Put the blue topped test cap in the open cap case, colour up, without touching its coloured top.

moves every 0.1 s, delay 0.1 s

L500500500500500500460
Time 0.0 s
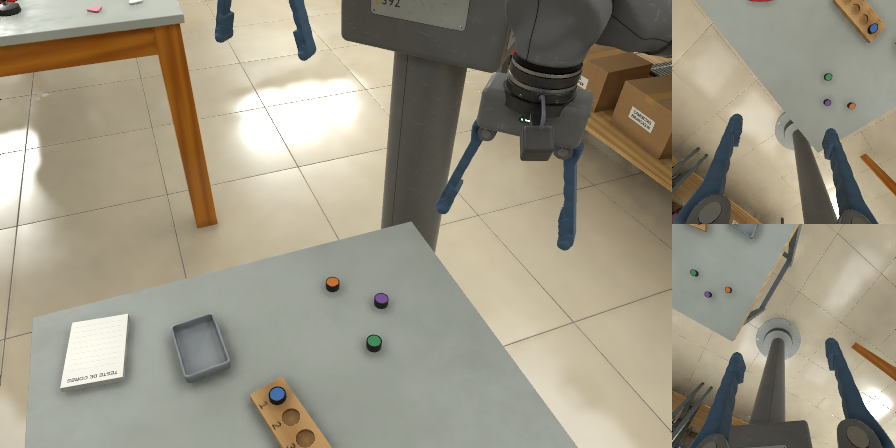C541 R475580437500600500410500545124e414531491 L549603368500600500410500544124e629554386

L492503496499503501460
L479507490499507501460
L464513484498510502500
L452517479497512503460
L447519477496513503460
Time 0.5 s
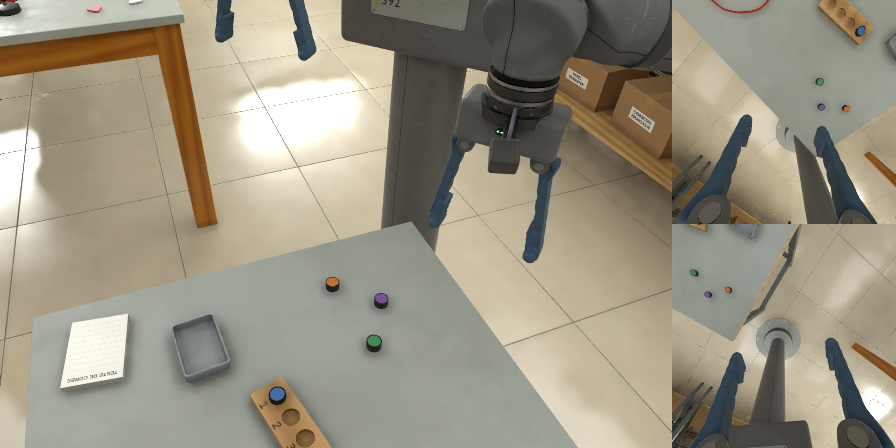C541 R475580437500600500410500545124e414531491 L541606364499600499414499551086e624556384

L444521476496513504460
L444521476496514504460
L444522476496514504474e449526497
L444523475496514504500
L444525476496513504500
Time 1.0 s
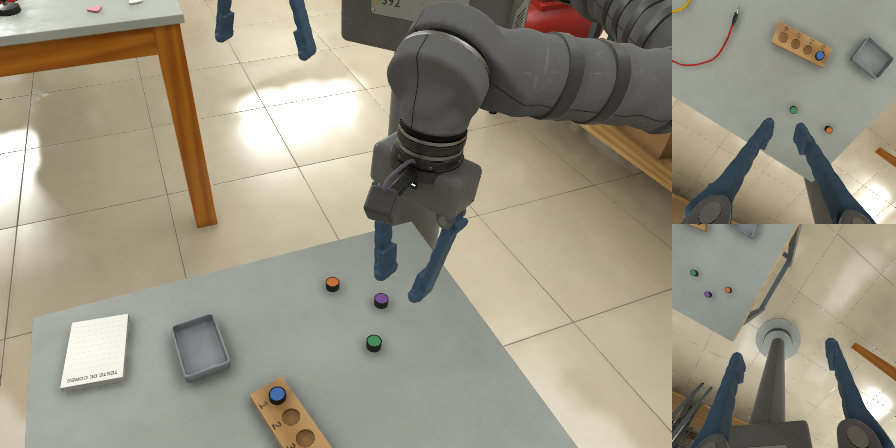C541 R475580437500600500410500545124e414531491 L517615354493600496427498568032e602565381

L446526476496513504500
L446527476496513504500
L447528476495513504500
L448531477495514504500
L454532480495514504500
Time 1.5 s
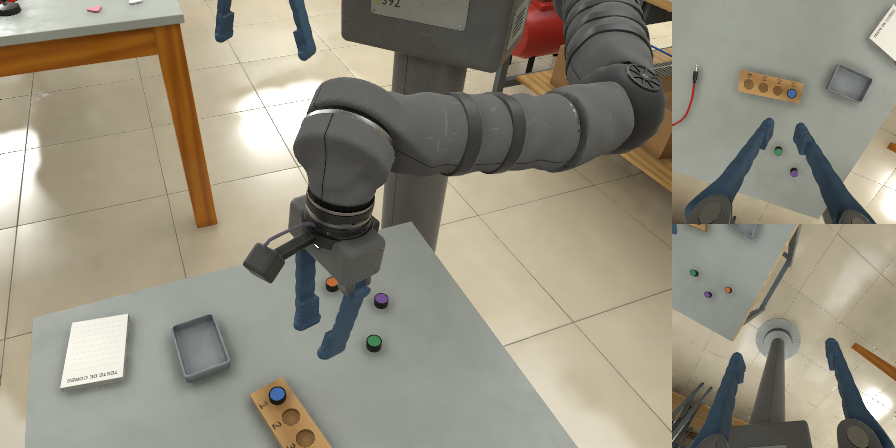C541 R475580437500600500410500545124e414531491 L494627343487599494442498581032e578574383

L462533483495514504500
L474528488495511503500
L485521492496509503500
L493512496
L497506498
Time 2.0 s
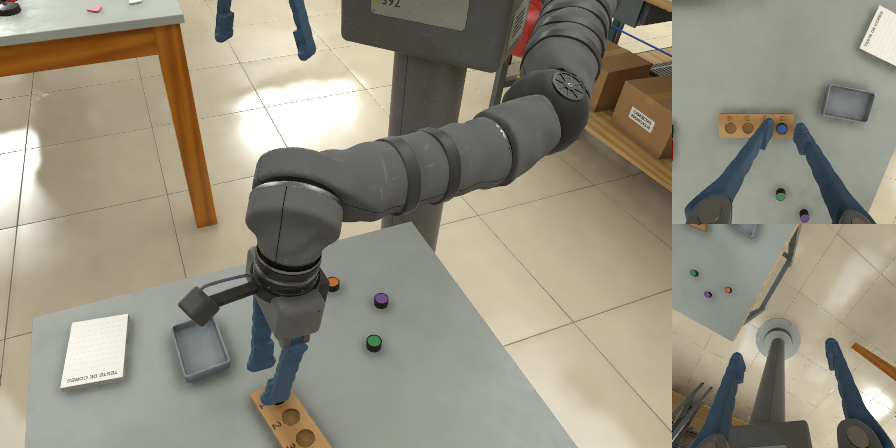C541 R475580437500600500410500545124e414531491 L481639338482598492457499590032e561579389

L499502499499501501500
hold
hold
L500501500
L501507500
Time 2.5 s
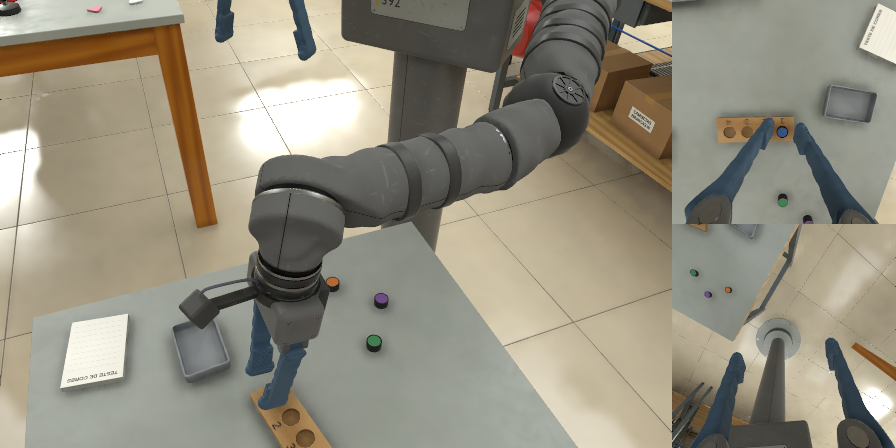C541 R475580437500600500410500545124e414531491 L480640337481598492459500591032e562580390

L502513500
L502516500
L501515501
L500512501
L500509500
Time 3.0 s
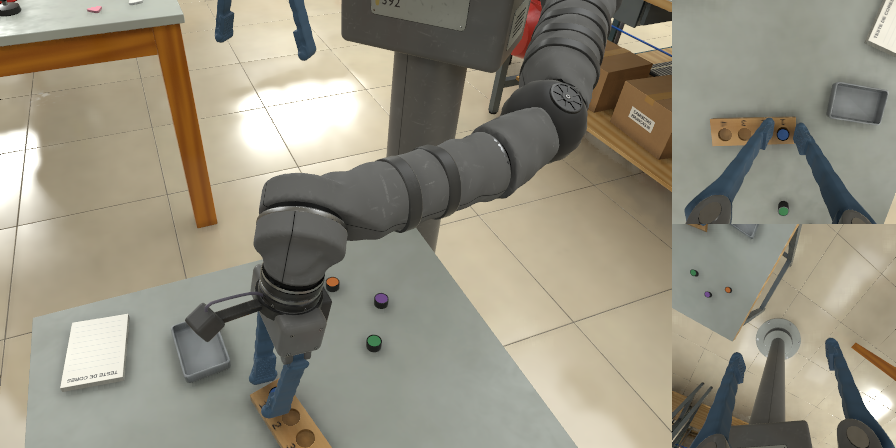C541 R475580437500600500410500545124e414531491 L481645338481598492459500591032e562582390

hold
L500503500
hold
hold
L500502500500500500490
L500502500500500500490
L500502500500500500490
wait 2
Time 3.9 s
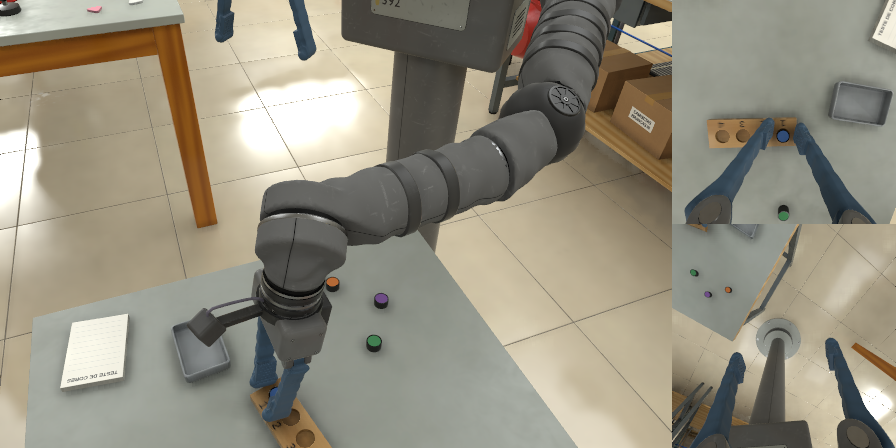C541 R475580437500600500410500545124e414531491 L481647338481598491459500591028e562583390

L500501500500500500496
hold
hold
L500492500
L499483501
L492475505
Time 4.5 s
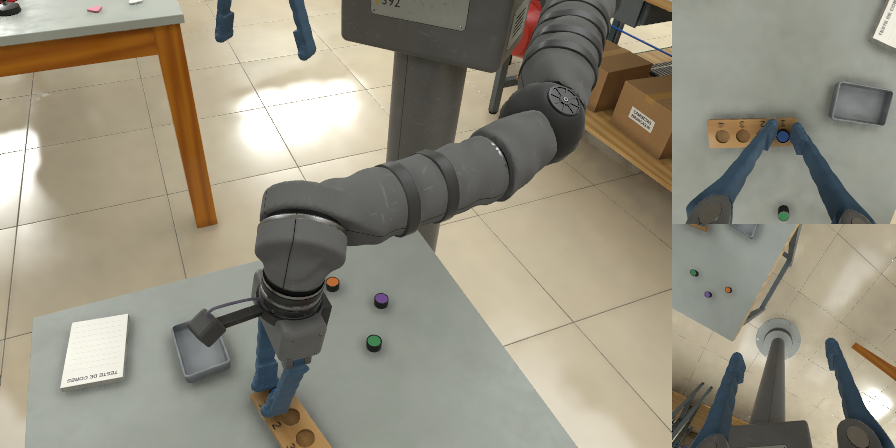C541 R475580437500600500410500545124e414531491 L481647338481598492459500591020e562583390

L484475511
L472480520
L463486526
L456493530
L455499531
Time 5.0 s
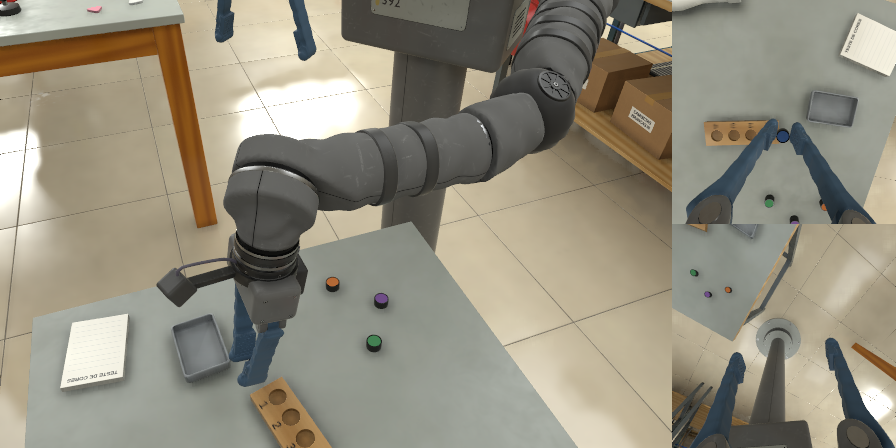C541 R475580437500600500410500545124e414531491 L473637343481598492459500591020e557579392

L458505529
L463509525
L473512518
L482513512
L492510506
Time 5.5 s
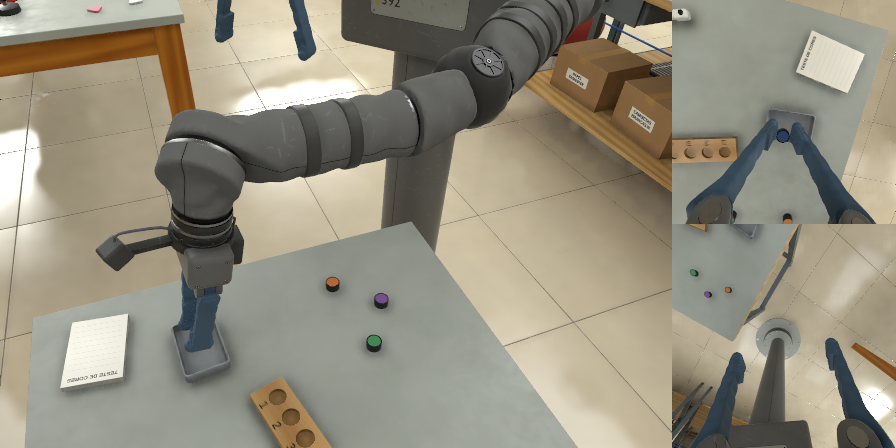C541 R475580437500600500410500545124e414531491 L455639355481598492459500591020e540576402

hold
L499501500
hold
hold
L500507500
L500514500
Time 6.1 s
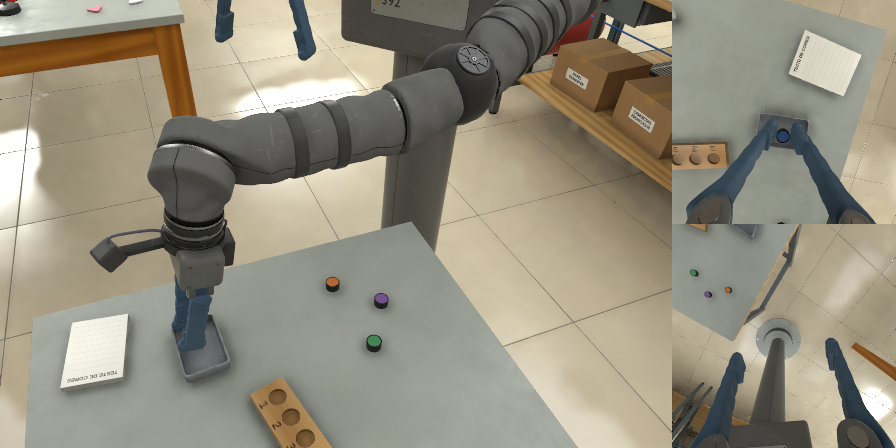C541 R475580437500600500410500545124e414531491 L453642357481598492459500591020e538577404

L500517500
L500514500
L500509500
hold
hold
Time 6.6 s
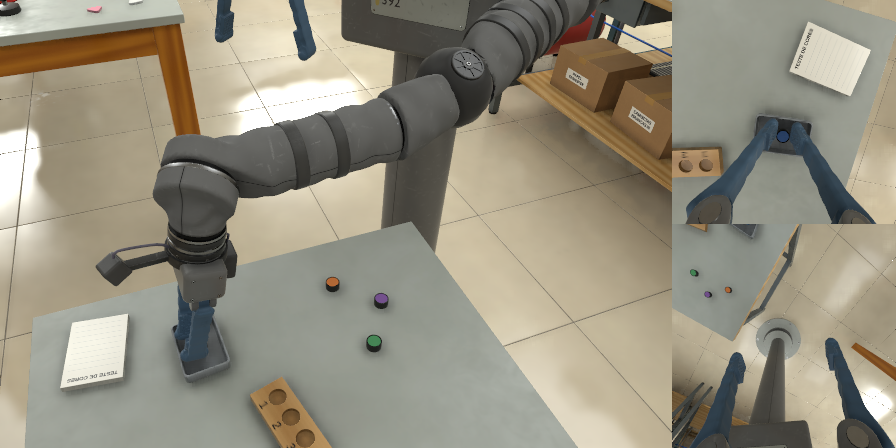C541 R475580437500600500410500545124e414531491 L453647357481598492459500591020e537579405

hold
L500500500500500500514
hold
hold
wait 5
L500488500
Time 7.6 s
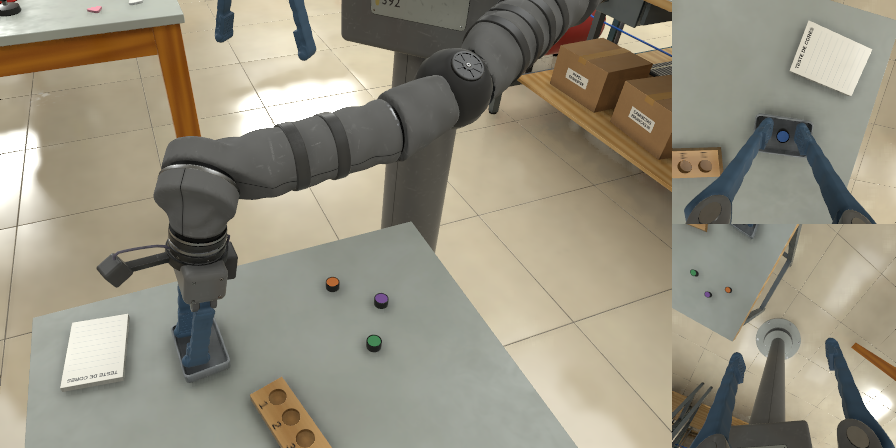C541 R475580437500600500410500545124e414531491 L453647357481598492459500591034e537579405

L500474500
L502457501e510482487
L504448502500500500526
L506447502
L505454502
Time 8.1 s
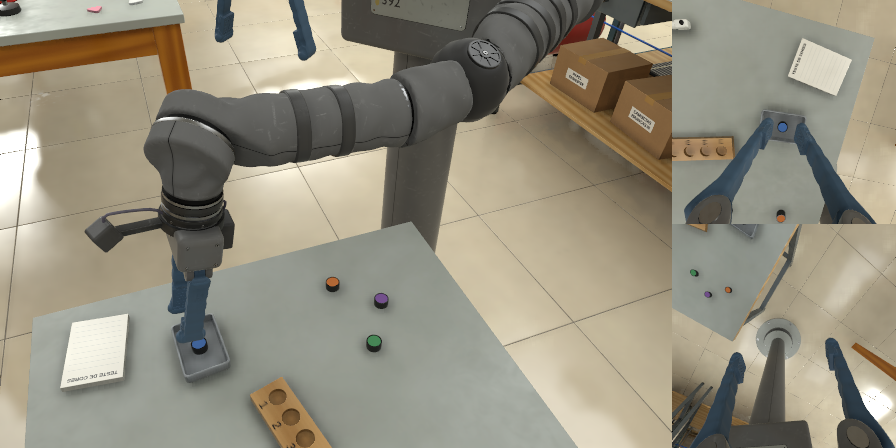C541 R475580437500600500410500545124e414531491 L454633357481598491458500591034e540574401

L503470502
hold
hold
hold
L500500500
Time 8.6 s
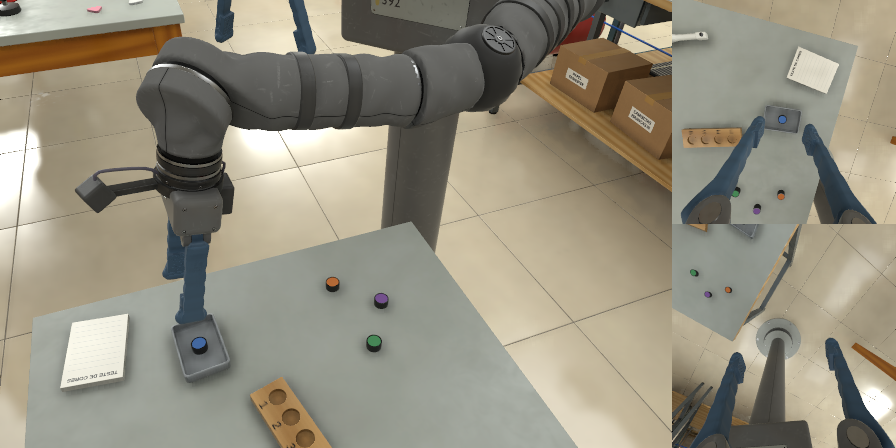C541 R475580437500600500410500545124e414531491 L455623358481598491459500591060e542569399

hold
hold
hold
hold
hold
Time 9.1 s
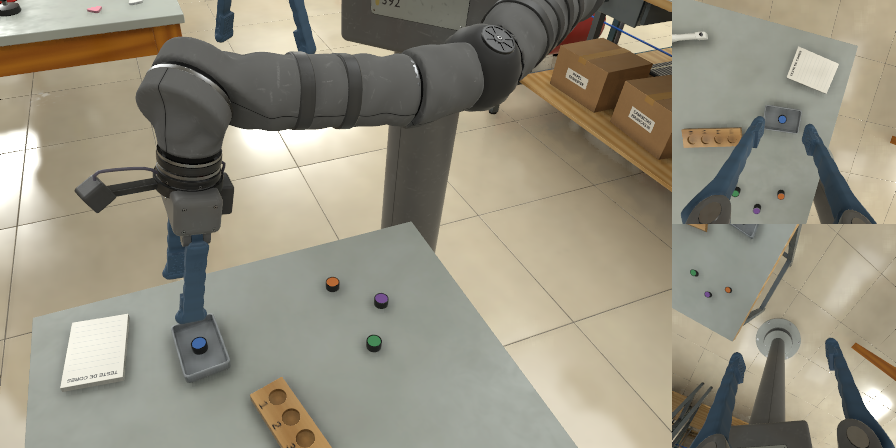C541 R475580437500600500410500545124e414531491 L455623358481598491459500591060e542569399

hold
hold
hold
hold
hold
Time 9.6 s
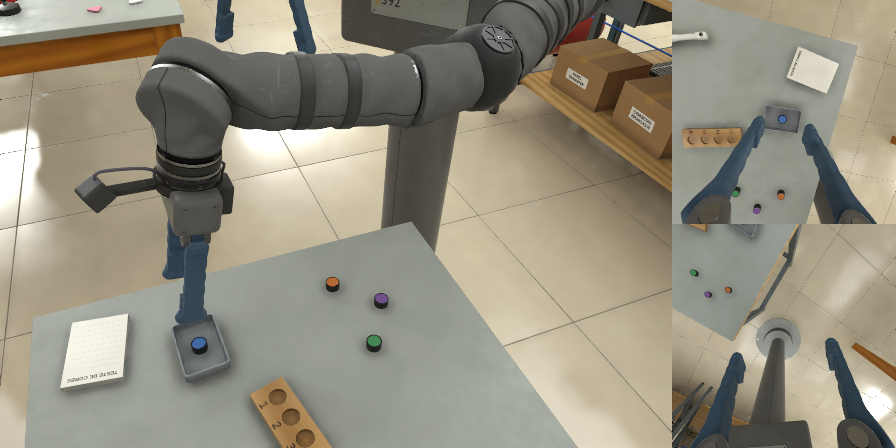C541 R475580437500600500410500545124e414531491 L455623358481598491459500591060e542569399

done
